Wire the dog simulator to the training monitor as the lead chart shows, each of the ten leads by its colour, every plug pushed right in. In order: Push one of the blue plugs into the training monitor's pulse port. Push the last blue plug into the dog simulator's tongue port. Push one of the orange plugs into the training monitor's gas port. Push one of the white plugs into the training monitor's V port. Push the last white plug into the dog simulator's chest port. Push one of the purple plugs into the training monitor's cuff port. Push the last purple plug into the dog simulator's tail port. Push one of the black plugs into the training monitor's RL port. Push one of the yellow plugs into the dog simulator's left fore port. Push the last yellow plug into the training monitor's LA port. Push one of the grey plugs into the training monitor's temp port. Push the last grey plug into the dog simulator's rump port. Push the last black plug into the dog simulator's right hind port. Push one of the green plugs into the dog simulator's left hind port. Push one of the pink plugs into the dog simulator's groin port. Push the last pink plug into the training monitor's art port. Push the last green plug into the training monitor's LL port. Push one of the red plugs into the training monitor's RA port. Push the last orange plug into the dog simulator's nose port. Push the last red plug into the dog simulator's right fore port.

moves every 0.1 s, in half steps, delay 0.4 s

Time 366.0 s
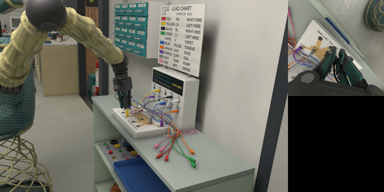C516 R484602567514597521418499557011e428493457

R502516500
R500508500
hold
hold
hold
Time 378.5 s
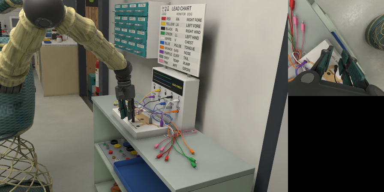C516 R487607546513599497409513539027e426489459

R565494445458466495500e521474560
R569498449460466493500e525480562
R571500451460466493500e527484562
R573502457460466493500e531488564
R575506461460466491503e535496565
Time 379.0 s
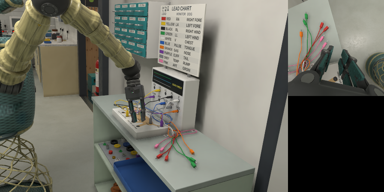C516 R501605529520593468403523506027e428482470

R575510463462464491500e537502561
R573514461462464491511e537508555
R571518459462464491500e537514549
R567522457462464491511e537522541
R563526453462462491500e538528531
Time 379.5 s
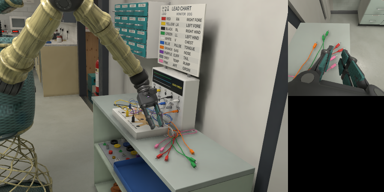C516 R521605515539575446409523466029e436479486

R559530453464464491503e540534523
R559538461468470494500e544544517
R556542473476476494500
R540540489488486496500
R524532504
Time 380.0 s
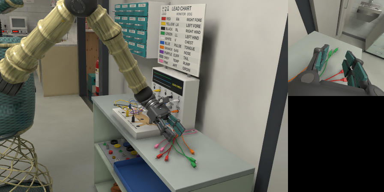C516 R541612502565549442430509429054e448485498

R510520508
R502512504
R498506502500498500500
hold
hold
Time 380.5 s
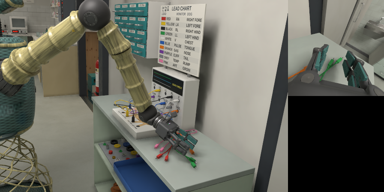C516 R552622497574539445440500420054e456494501

R500500500
R500500500
hold
hold
hold
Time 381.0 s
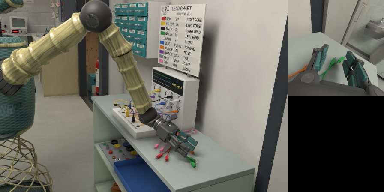C516 R553623497575538446441500419054e457496502

hold
R500500500500500500472
R504502500
R506502500
R506504500
R504504500498500500500
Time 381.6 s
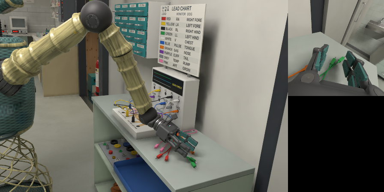C516 R553624497575539446441500419053e457496502

R504502500
R504502500
R502506500e502508492
R500508500
R500508500
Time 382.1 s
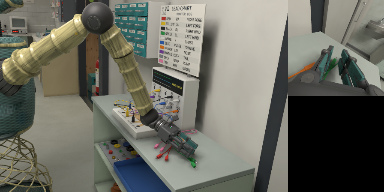C516 R554625497574538445441500419026e459497503

R500506502
R498508502
R498508500
R500508500
R500506502
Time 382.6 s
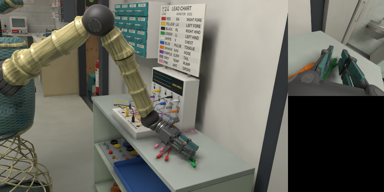C516 R555627497574538445441500419026e460499502

hold
hold
R498498500500498500474
hold
hold
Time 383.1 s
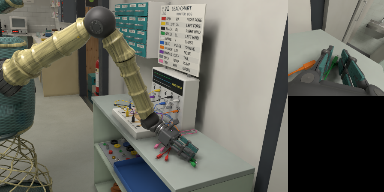C516 R555629497574538445441500419026e461501503

R500498502
hold
hold
hold
R502480492
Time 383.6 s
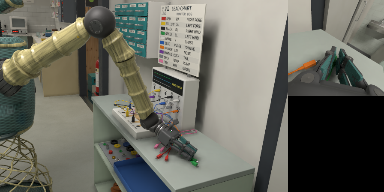C516 R555629497575538446442500419011e461501502

R502458484502504498500
R488434486510514496500e464458475
R472424494518524492500e456450469
R460430503524532490500e458454473
R456440513528538488500e462464477
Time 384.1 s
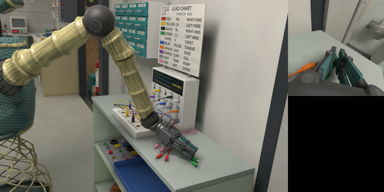C516 R555625495575538445441501419011e458498501

R452450519530540486500e466472477
R450454523532540487500e468474475
R448456525532540489500e470478474
R450456529532540489500e470482472
R452458531532540486500e470486474
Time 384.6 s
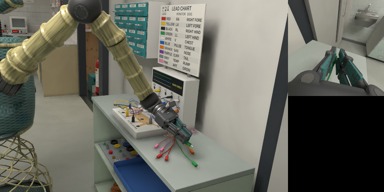C516 R545607497561546435421524443011e447486493

R453460533532540486500e472488474
R455462539532540487500e474490476
R455464545532538486500e478492478
R459466549534538487500e480494478
R463468551534538487500e482496480
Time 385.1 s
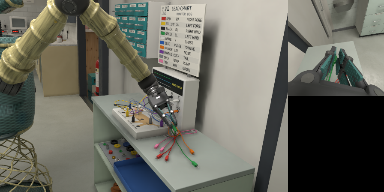C516 R532596505543560433413546486011e438481485

R465472555534538487500e486498482
R465478559534538487500e488500482
R463486559534536487500e490502482
R459492559534536485500e488504480
R457498559536536485500e488506476
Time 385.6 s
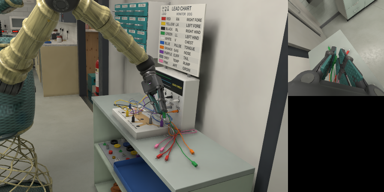C516 R521587518529576442423555532011e432479479

R453506559536536485500e488508476
R453512559536536485500e490510474
R451518557536536485500e490512472
R451522555536536485500e490512472
R453526553536534485500e490514474
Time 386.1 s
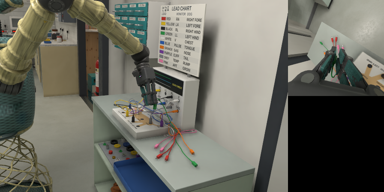C516 R510585534524588460449547572011e429480474

R455530553536534483500e494514474
R455536553536534483500e498516478
R465550547536532483500e506520484
R475562540534530485500e518526488
R490564522524520490500e526528494
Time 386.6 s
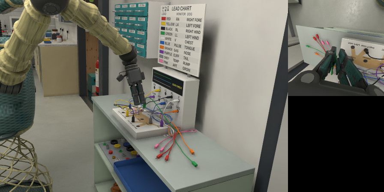C516 R497591549529594482484524596011e427482467

R502560508512510494500e528528498
R502550502506504498500
R502536500
R500522500
R498514500
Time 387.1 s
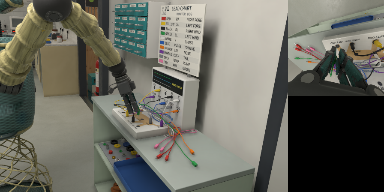C516 R492605557537593496507501600011e430487466

R498508500
hold
hold
hold
hold
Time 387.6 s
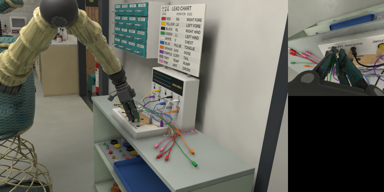C516 R492613557538593498508499600011e435491467

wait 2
R500500502
R498502502
R498504502498500498500
R498506502
R498506502
R498506502
R500506500
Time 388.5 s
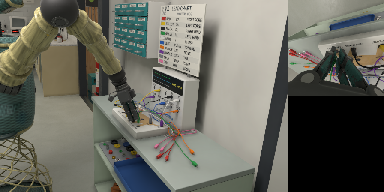C516 R492614558538592497508500600011e435490468

R500504500
R498504500
R498504500
R500506502
R500506502
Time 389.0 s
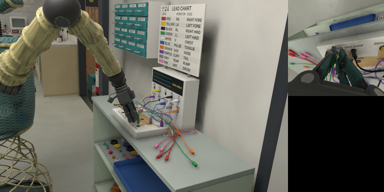C516 R492616558538592497508500600011e436491469

R500508502
R502508500
R500506500
hold
hold
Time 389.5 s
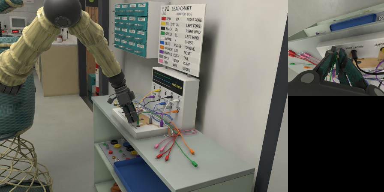C516 R492617558539592496508501600011e437491470

hold
hold
R500502502
R500506502
R502510502
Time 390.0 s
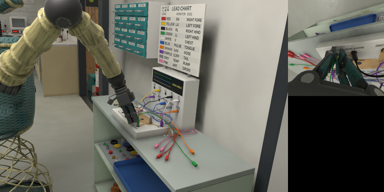C516 R492617558538592497508500600011e437491469

R502512502e508512498
R502514500
R500518500
R500520500
R502522500
hold
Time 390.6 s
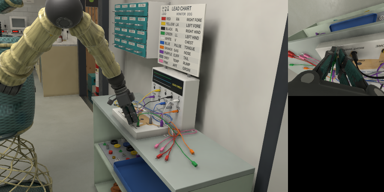C516 R492618558539592496508500600011e438492470

hold
R502510500500500502500
R502504502500500502516
R502502502
R500500500500500500500
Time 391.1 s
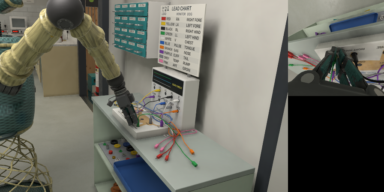C516 R492619558540592497508500600011e439493470

R498496500
hold
R500492502
R500486500
R500488500
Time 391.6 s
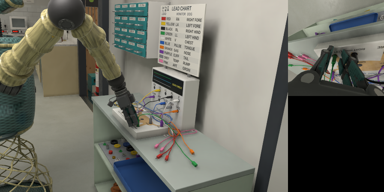C516 R492620558540592497508500600027e439493470

hold
hold
hold
R494478500
R490454502e474484484
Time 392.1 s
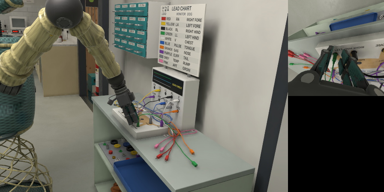C516 R492618558540592497508500600027e438491470

R486428502e460476477
R484416500500500502500e448472473
R486422484500498508500e447484461
R490444468498496514500e455504449
R503486460498490528500e487528456
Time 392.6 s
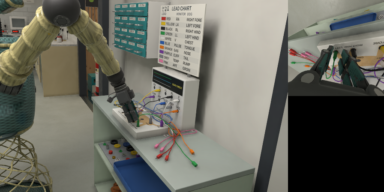C516 R491613558540592497508500600027e435490468

R513522460495484542500e520546472
R525534462493480548500e540552489
R533530463493480548500e548548505
R541518463491480548500e554536523
R547512465489480548507e561528541
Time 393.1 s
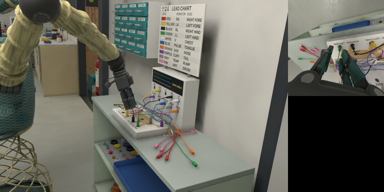C516 R489598551525597498501502600027e426492456

R549512465489480546500
R549516463489480546515
R545518463487480544500
R541520465485480544508e569526581
R541524467483478544500e569534585
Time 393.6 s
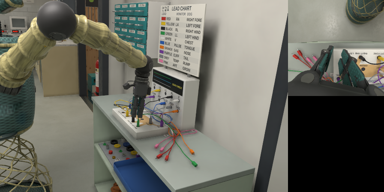C516 R500604540481598491480505598030e441502463

R541528465481478542503e569538591
R539530467481478542500e566538603
R538530471479478540500e562532625
R540532481479480538500e558534643
R538534491484484532500e548538639
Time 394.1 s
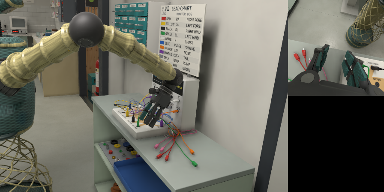C516 R512610530445579472459504591053e459510485

R530534498488488518500e532532611
R520528504494494506500e517520576
R508518502e509508550
R502512502498498498500e504500530
R500506500e500498514
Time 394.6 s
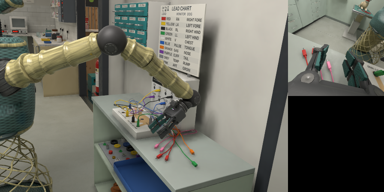C516 R522618524429552453444499583054e472519514

hold
hold
hold
hold
hold
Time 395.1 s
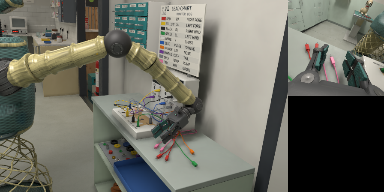C516 R525623524428548449442500582054e475522526

R498498502500500500477
R496502500498502504500
R494504498494504508500e506512526
R492506498494506510500
R492506500494506508500e506514528
R496508498496502504500e504510530
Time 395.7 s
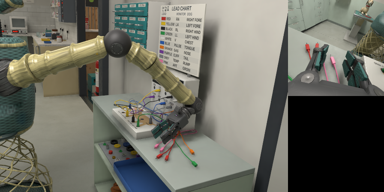C516 R525623524428548449442500582042e475522527

R498508500498500502500e502506526
R498510500e502506522
R498510500e502504520
R500508500e502504512
R500508502
